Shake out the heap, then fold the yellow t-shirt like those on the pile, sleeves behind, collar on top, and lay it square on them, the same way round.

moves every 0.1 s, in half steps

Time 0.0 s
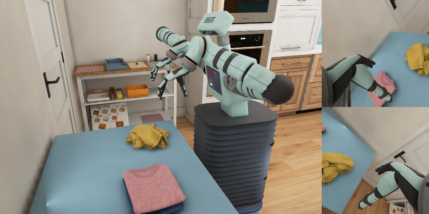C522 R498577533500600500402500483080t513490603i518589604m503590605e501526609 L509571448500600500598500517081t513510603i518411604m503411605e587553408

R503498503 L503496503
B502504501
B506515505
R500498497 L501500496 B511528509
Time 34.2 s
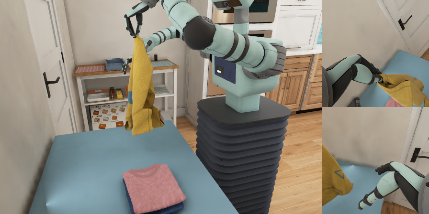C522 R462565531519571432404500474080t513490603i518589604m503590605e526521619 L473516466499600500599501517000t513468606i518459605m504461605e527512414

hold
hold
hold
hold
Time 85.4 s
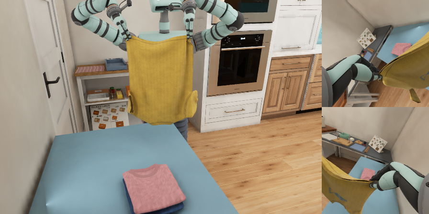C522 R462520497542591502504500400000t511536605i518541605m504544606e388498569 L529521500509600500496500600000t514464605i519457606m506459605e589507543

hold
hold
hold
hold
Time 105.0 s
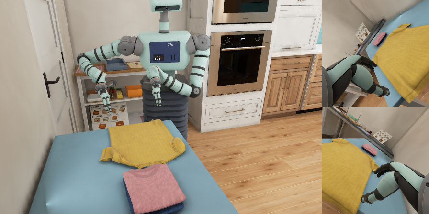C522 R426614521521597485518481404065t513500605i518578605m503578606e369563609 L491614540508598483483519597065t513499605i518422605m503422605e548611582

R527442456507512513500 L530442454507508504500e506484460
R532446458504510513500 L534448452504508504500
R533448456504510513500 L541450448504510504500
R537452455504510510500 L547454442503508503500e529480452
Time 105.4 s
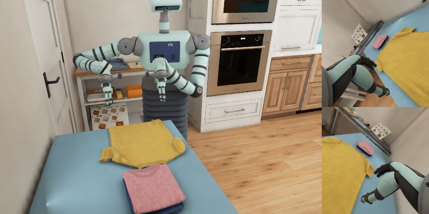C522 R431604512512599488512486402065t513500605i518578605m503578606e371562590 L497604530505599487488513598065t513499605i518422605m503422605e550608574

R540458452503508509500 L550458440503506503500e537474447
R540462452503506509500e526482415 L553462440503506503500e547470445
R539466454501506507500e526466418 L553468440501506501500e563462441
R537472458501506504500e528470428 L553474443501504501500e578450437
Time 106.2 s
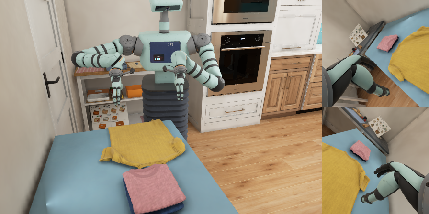C522 R446592492501600492504491400065t513500605i518578605m503578606e383553559 L518592503501600491496509600065t513499605i518422605m503422605e577590552

R530492468e529484461 L546492452
R524494476e520486472 L534494464500500500500
Re511496486 L516496485
hold
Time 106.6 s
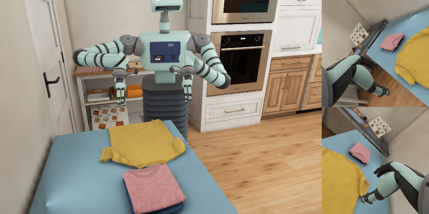C522 R452591485500600492504492400065t513500605i518578605m503578606e387550552 L527591493500600492496508600065t513499605i518422605m503422605e583586551

hold
R500496503
hold
hold
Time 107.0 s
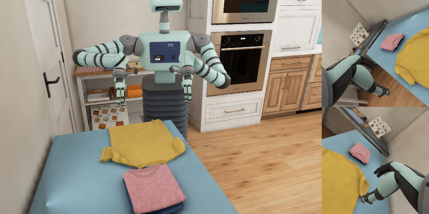C522 R452591485501600491504491400065t513500605i518578605m503578606e387550553 L526591493500600491496509600065t513499605i518422605m503422605e583587551

B500504494
B500512484
B500521473
B500529463
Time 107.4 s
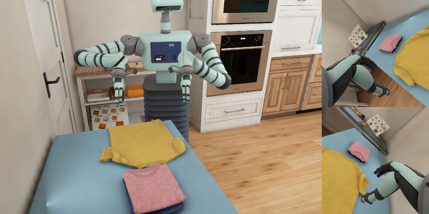C522 R449591488501600491499491400065t513500605i518578605m503578606e389550558 L524591492500600491501509600065t513499605i518422605m503422605e585587547

B500536453
B501542445
B502547438
B502552432
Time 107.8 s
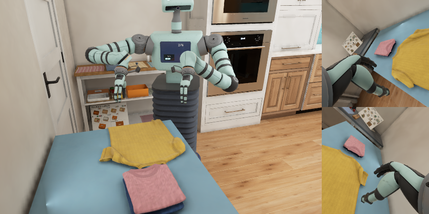C522 R448590497499600491485491401065t513500605i518578605m503578606e399551577 L523591491499600491515509598065t513499605i518422605m503422605e590587534

B502555427
B502558424
B503559423
B503558424
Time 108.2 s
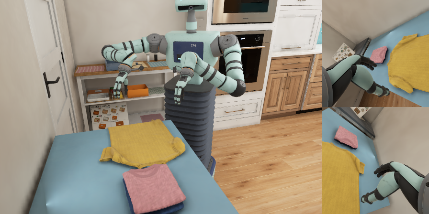C522 R447591511497600492463491407065t513500605i518578605m503578606e418551601 L518591488497600492537509593065t513499605i518422605m503422605e593587515

B502556426
B502554430
B502550434
B501545441
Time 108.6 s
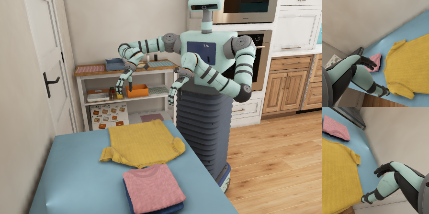C522 R449591526495600493441491419065t513500605i518578605m503578606e440551619 L513591486495600493559509580065t513499605i518422605m503422605e592587496

B501539449
B501532459
B500524469
B500515479
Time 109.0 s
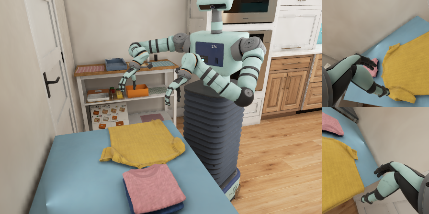C522 R452591533494600494431491428065t513500605i518578605m503578606e455551627 L510591485494600494569509572065t513499605i518422605m503422605e590587485

R497498506500500500500 B500507490
B501505493
B502512484
B504523470
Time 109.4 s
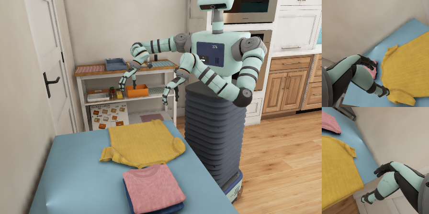C522 R451591537494600494428491431065t513500605i518578605m503578606e459550628 L507591486494600494572509569065t513499605i518422605m503422605e588587482

B506534456
B508543445
B510549437
B511552432
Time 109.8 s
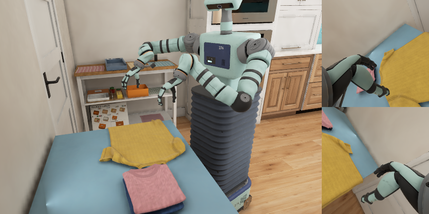C522 R456590542493600495418491443065t513500605i518578605m503578606e477550632 L503591483493600495582509557065t513499605i518422605m503422605e581587466

B512554429
B512553430
B511549435
B509543443
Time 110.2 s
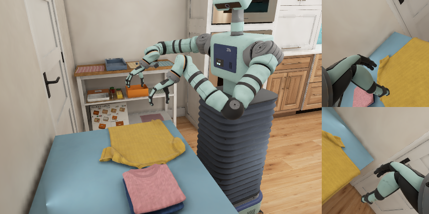C522 R460591550492600497408491462065t513500605i518578605m503578606e501551634 L494591482492600497592509538065t513499605i518422605m503422605e567587450

B507536453
B505527465
B503516479
hold
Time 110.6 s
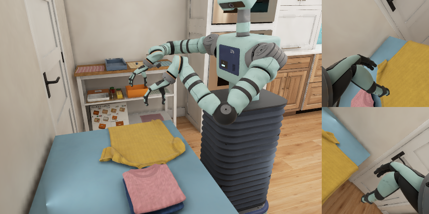C522 R463591552492600498404491472065t513500605i518578605m503578606e513550632 L489591482492600498596509527065t513499605i518422605m503422605e558587442

hold
hold
hold
hold
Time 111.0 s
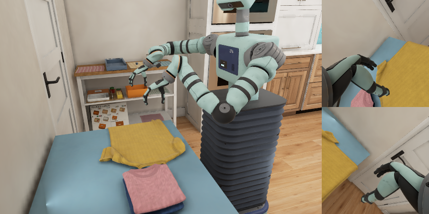C522 R463591554492600497404491473065t513500605i518578605m503578606e513550632 L489591484492600497596509527065t513499605i518422605m503422605e558587442

hold
hold
hold
hold
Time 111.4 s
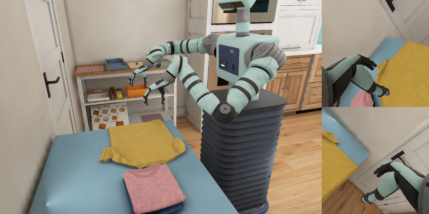C522 R463591553492600498404491472065t513500605i518578605m503578606e513550632 L489591483492600498596509527065t513499605i518422605m503422605e558587442

hold
R506498494497500497500
R514500486490502493500e499502499
R523502478483502489500e500502500
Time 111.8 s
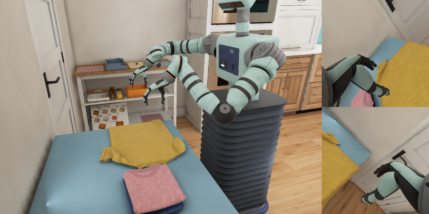C522 R464591552494600494404493473065t513500605i518578605m503578606e513551632 L489591483492600498596509527065t513499605i518422605m503422605e558587442

R533504468473504481500e501502501
R544506459465506473500e503504503
R556502451459508464500e501506501
R566496444452512454500e501504501
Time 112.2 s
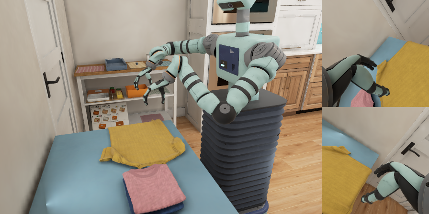C522 R472593544509596473403503477065t513500605i518578605m503578606e514551633 L489591483492600498596509527065t513499605i518422605m503422605e558587442

R574488438445518444500e503504503
R580476436441524432500e504506504
R581462437439530420500e504508504
R578446440437534407500e506508506
